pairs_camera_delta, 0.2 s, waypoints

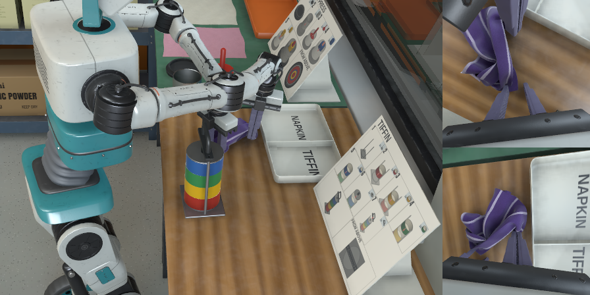R 96 -42 2018, -16 77 62, 98 19 2, 2. L -21 17 1963, -6 75 66, 65 53 -54, 40. Base. Camera 1222, 7 -79 -61

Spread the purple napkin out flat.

R: position x=+0 y=+0 z=+0 rotation rx=+0.0 ry=+0.0 rz=+0.1 grip=-2 | L: position x=-1 y=+4 z=+4 rotation rx=+0.1 ry=+0.0 rz=+0.0 grip=-13
